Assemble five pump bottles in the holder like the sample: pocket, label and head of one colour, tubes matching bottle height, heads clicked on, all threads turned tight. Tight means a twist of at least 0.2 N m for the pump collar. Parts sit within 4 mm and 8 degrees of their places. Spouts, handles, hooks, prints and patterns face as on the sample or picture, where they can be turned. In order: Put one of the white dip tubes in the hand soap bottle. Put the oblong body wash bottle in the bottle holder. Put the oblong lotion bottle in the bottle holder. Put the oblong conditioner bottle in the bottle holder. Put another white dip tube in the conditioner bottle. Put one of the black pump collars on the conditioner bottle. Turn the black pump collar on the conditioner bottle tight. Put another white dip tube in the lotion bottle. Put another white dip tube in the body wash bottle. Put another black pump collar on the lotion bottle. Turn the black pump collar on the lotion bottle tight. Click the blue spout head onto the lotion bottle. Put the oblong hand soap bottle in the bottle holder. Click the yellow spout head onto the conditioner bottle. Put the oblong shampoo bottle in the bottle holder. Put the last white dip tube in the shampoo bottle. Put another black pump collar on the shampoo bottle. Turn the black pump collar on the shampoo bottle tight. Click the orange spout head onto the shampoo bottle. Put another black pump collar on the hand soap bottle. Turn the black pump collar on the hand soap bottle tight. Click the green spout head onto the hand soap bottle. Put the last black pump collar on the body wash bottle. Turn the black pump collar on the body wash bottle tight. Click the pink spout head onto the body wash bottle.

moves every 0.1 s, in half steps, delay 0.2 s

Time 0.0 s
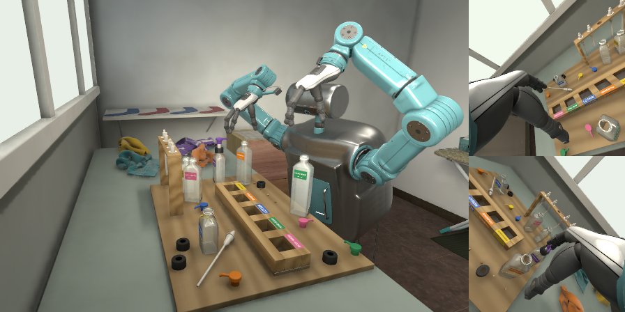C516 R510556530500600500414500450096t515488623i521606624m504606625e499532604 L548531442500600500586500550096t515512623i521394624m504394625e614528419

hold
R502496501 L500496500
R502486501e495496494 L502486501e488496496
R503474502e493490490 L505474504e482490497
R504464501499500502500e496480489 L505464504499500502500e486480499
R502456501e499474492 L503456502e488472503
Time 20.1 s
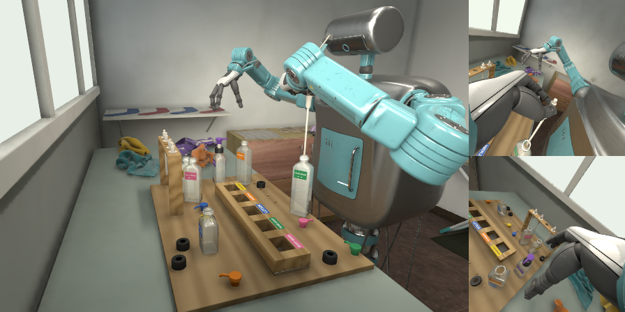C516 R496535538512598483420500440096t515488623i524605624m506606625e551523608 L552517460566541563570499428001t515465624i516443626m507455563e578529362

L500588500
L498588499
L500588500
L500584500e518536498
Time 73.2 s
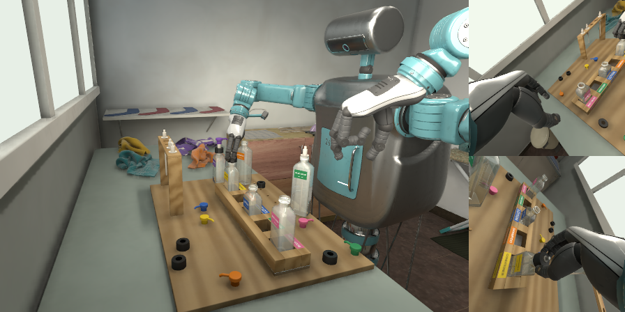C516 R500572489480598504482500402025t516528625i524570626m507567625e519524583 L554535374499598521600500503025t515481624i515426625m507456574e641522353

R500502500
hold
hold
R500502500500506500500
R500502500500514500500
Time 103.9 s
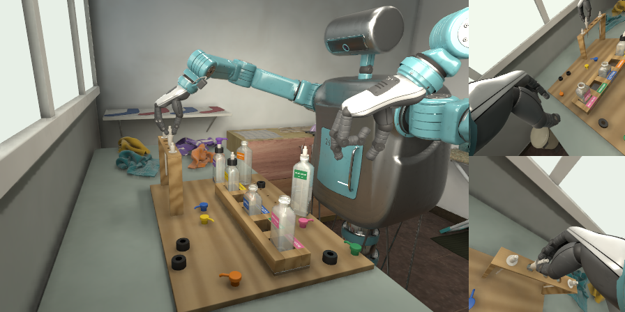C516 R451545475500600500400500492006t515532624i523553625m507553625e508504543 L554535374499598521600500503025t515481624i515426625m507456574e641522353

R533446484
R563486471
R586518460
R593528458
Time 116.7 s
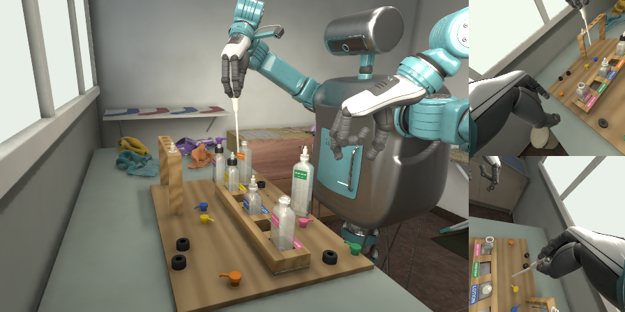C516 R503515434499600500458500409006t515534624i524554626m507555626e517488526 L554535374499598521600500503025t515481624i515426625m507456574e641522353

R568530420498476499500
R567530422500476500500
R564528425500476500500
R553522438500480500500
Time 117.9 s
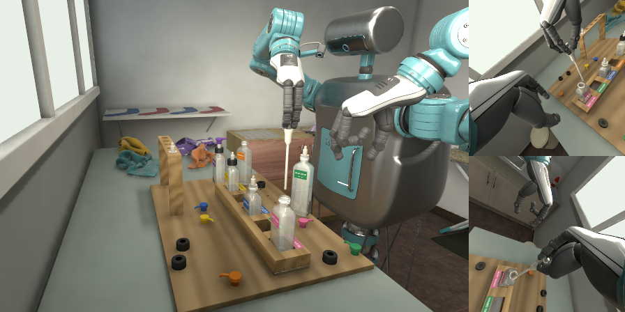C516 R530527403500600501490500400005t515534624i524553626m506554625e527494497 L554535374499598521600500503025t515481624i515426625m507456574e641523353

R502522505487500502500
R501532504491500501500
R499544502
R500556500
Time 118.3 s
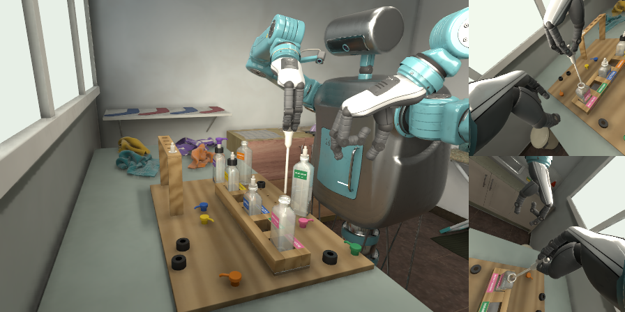C516 R530529403498600493490493401005t515534624i524553626m506554625e523494501 L554535374499598521600500503025t515481624i515426625m507456574e641523353

R500570500t500506499e488520504
R500580500e487528502
R500582500e482546496
R500580500e482558498
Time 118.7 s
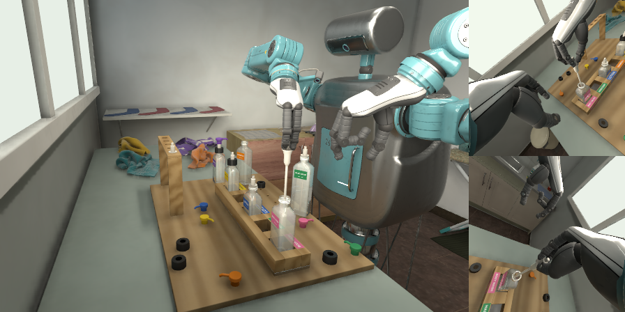C516 R530540404498600492490492401005t515534624i524553626m506554625e520498503 L554535374499598521600500503025t515481624i515426625m507456574e641523353

R500570500e483556500
R500560500e487550500
R500544500e492538499
R500536500e494536498
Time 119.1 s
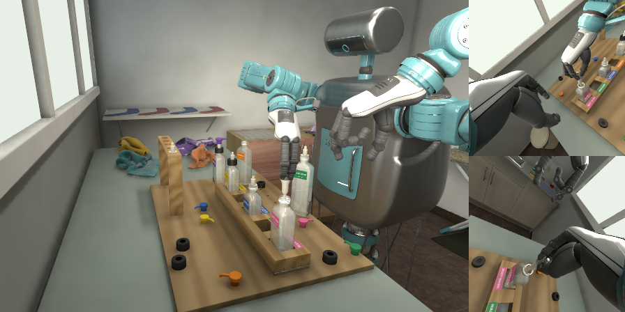C516 R530557404498600492490492401005t515534624i524553626m506554625e517509502 L554535374499598521600500503025t515481624i515426625m507456574e641523353

R498526499e496530501
R500518500e496528499
R500510500e497516501
hold
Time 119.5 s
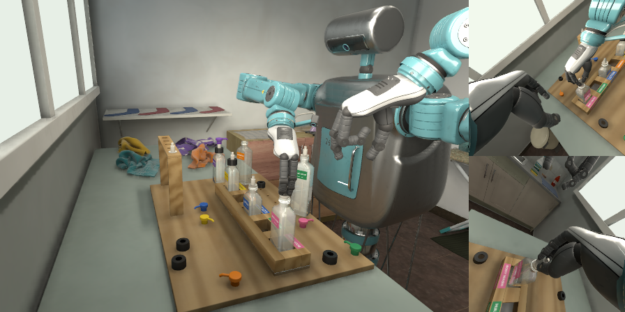C516 R530565403498600492490492401005t515534624i524553626m506554625e515517502 L554535374499598521600500503025t515481624i515426625m507456574e641522353

R500502500
hold
hold
Rt500503499i500499499m500498499
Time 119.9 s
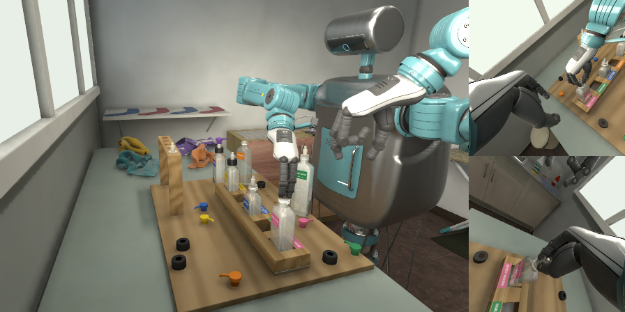C516 R530566403498600492490492401005t515534624i524553626m506554626e515519502 L554535374499598521600500503025t515481624i515426625m507456574e641522353

Rt501500500i500501500m500499500
Rt500499500m500501500
Rt500498500i500502500m500502500
Rt500497500i500502500m500503500
Rt500496500i500503500m500503500
Rt500490500i500512500m500511500
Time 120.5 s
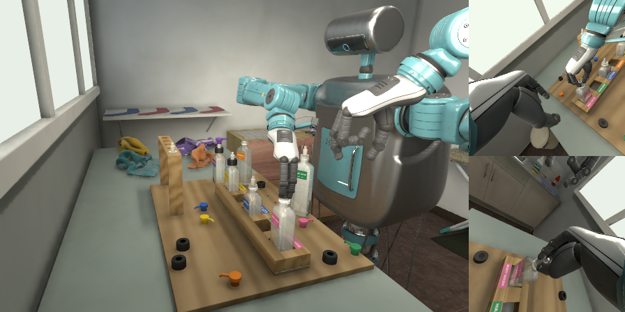C516 R530566404498600492490492401007t515533624i524554626m506556626e515519502 L554535374499598521600500503025t515481624i515426625m507456574e641522353

R500500500t500484500i500516500m500519500
Rt501478499i500519500m500522499
Rt501479499m500513500
Rt501484499m500504500
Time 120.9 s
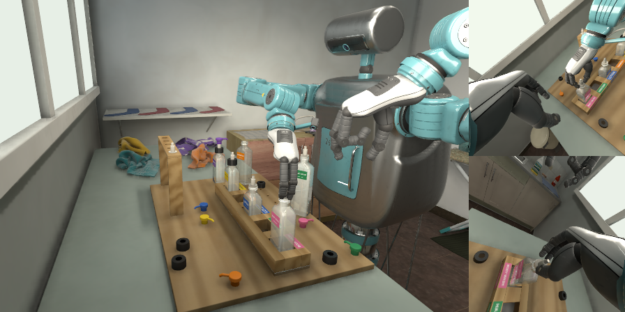C516 R530566404498600492490492401025t515525624i524564626m506566625e515519502 L554535374499598521600500503025t515481624i515426625m507456574e641522353

Rt499500500
Rt499509501
Rt500511501
hold
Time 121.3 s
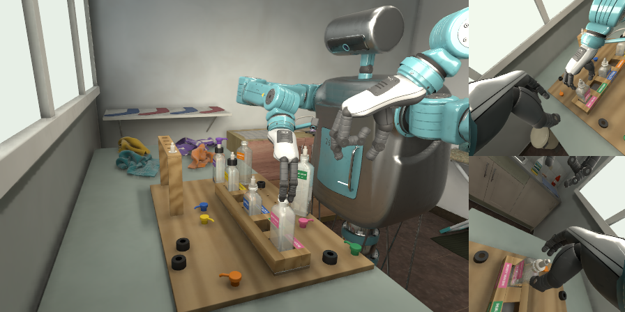C516 R530566404498600492490492401057t516506623i524577626m506578625e515519502 L554535374499598521600500503025t515481624i515426625m507456574e641522353

hold
hold
hold
R500494500
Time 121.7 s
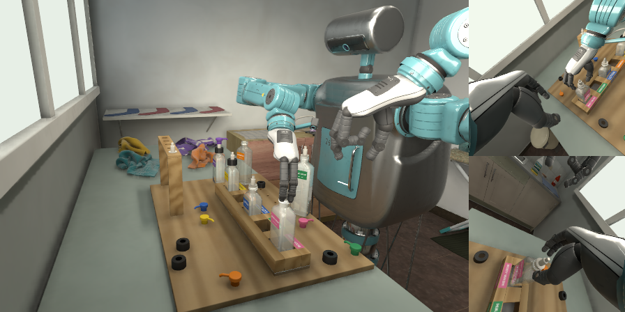C516 R530566404498600492490492401046t515516624i524577626m506577625e515519502 L554535374499598521600500503025t515481624i515426625m507456574e641522353

R500484500
R506478500500496500500
R517480500500492500500
R532504499503486499500
R546542495504480499500
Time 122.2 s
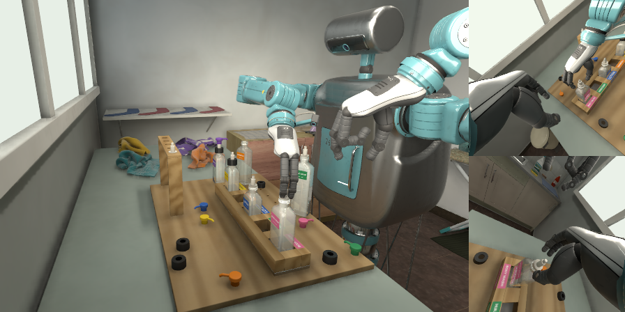C516 R531563404498600492491492401046t515516624i524577626m506577625e515517502 L554535374499598521600500503025t515481624i515426625m507456574e641522353

R555570494504476499500
R560578493504474499500
R561578494504474499500e516560474
R559578495506474500500e519566475
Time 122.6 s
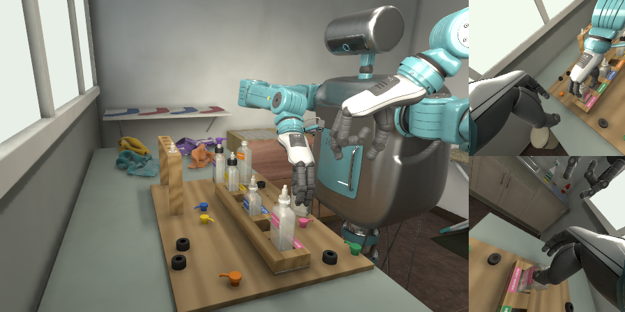C516 R539570403499600494504494400046t515516624i524577626m506577625e516522499 L554535374499598521600500503025t515481624i515426625m507456574e641522353

R557576494506474500500e525576477
R553570495504476501500
R544558496502482501500
R528540497502488501500e517532489
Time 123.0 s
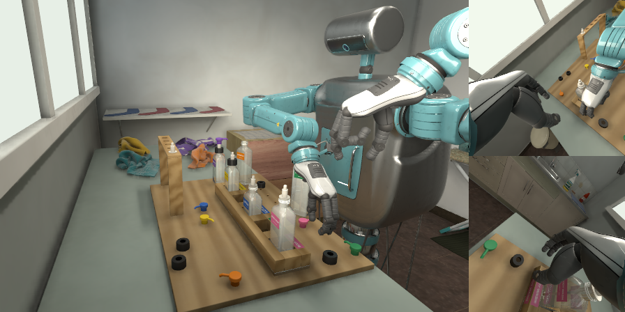C516 R552586402500600498523498403046t515516624i524577626m506577625e521535494 L554535374499598521600500503025t515481624i515426625m507456574e641522353

R515520499502492501500e511524493
R506508500
hold
hold
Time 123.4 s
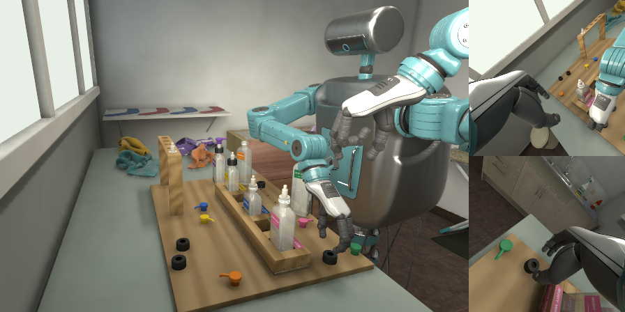C516 R558595401500600500533500406046t515516624i524577626m506577625e524543491 L554535374499598521600500503025t515481624i515426625m507456574e641523353

R500510500
R500522500
R500536500e508530503
R500542500e513544506
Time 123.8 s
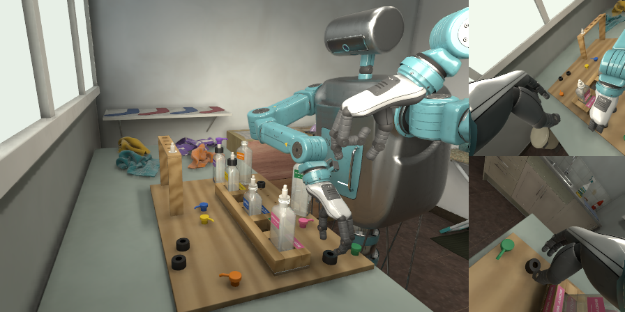C516 R559597401499600500534500406046t515516624i524577626m506577625e525544491 L554535374499598521600500503025t515481624i515426625m507456574e641523353

R500536500
R500524500
R500514500
hold
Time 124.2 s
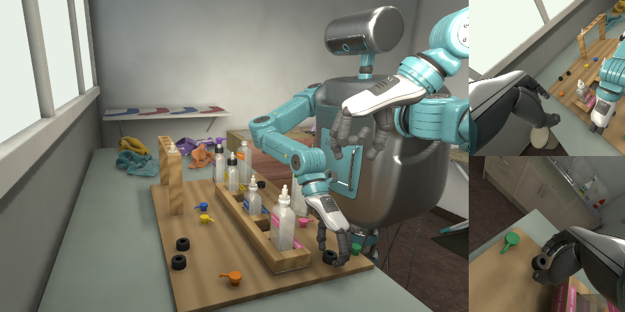C516 R559604401500600500534500406046t515516624i524577626m506577625e527551492 L554535374499598521600500503025t515481624i515426625m507456574e641522353

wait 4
R500498500
hold
hold
hold
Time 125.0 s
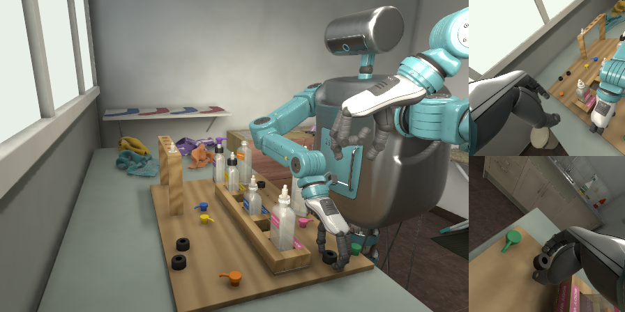C516 R559606401499600500534500406046t515516624i524577626m506577625e527551492 L554535374499598521600500503025t515481624i515426625m507456574e641522353

Rt500504500i500494500m500495500
hold
Ri500494500m500495500
Rt500504500i500493500m500495500
Rt500504500i500493500m500495500
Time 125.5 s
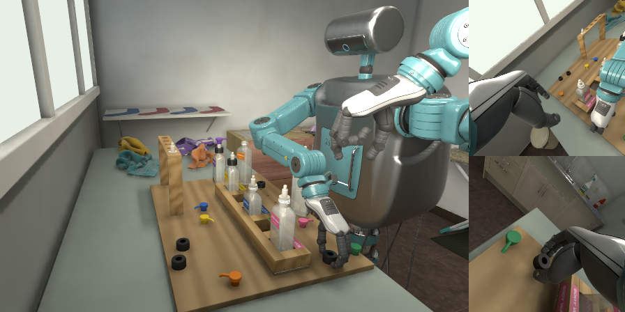C516 R559605401499600500534500406038t516519624i524572626m506573625e527551492 L554535374499598521600500503025t515481624i515426625m507456574e641522353

Rt500504500i500493500m500495500
Rt500504500i500493500m500495500
Rt500499500i500499499m500495500
Rm500495500
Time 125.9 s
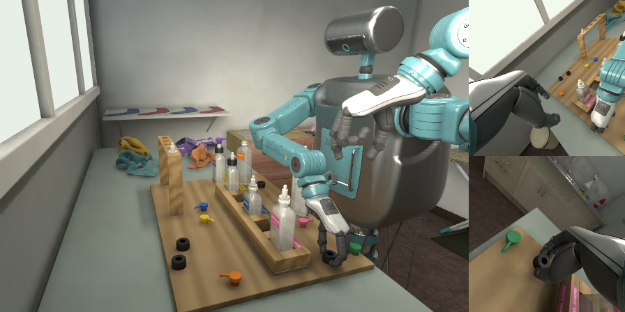C516 R559605401499600500534500406030t515522625i524566626m506567625e527551492 L554535374499598521600500503025t515481624i515426625m507456574e641522353

Ri499500499m500495500
Rt500507499i499495499m500499499
Rt501516497i499491498m500497498
Rt501518496i499491498m500496497
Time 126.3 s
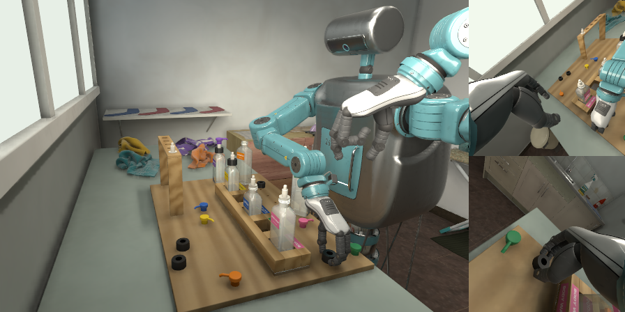C516 R559605401499600500534500406029t515520625i524565625m506563626e527551492 L554535374499598521600500503025t515481624i515426625m507456574e641522353

Rm500495498
R502494501i498491498m500494498
R500480500
R490464509500494500500i498489497
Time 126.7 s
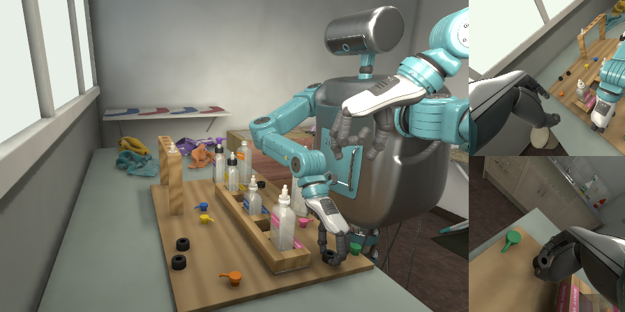C516 R559605401499600500534500406026t515523624i524564626m506564625e527551492 L554535374499598521600500503025t515481624i515426625m507456574e641522353

R472450526501482498500t502516497
R455442544500472500500t502516496m500493497
R446442553500466500500t502518496
R444446557500462500500t502520495i498488496m499492497e460460543
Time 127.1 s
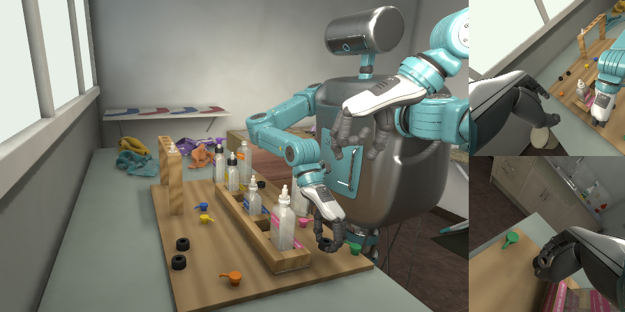C516 R555597405500600500541500409026t515523624i524564626m506564625e524548494 L554535374499598521600500503025t515481624i515426625m507456574e641522353

R444446557501460498500t502521495e463452538
R442446556500462500500e468450538
R442446558502462501500i498488496e476462534
R442446558502462501500e483470526
